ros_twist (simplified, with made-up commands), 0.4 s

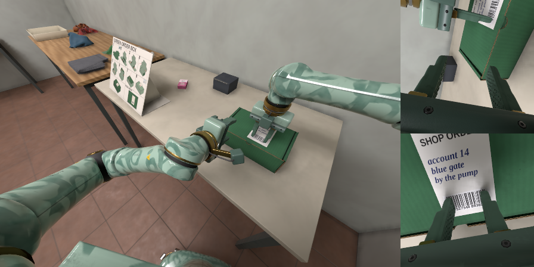R 558 -132 95, 0 0 -100, -46 -89 0, 36. L 499 -10 162, 82 -44 -37, -33 16 -93, 55. Base. Head 12 48. Camera 199 16 465, 65 14 -74, 21 -98 0

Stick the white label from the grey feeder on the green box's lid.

right_twist: {linear: {x: -0.018, y: -0.017, z: 0.076}, angular: {x: -0.01, y: -0.01, z: 0.00}}
right_gripper: {position: 0.041}
left_twist: {linear: {x: 0.000, y: 0.000, z: 0.000}, angular: {x: 0.00, y: 0.00, z: 0.00}}
left_gripper: {position: 0.055}
cmd_vel: {linear: {x: 0.000, y: 0.000}, angular: {z: 0.000}}
head: {pan: 0.00, tilt: 0.00}
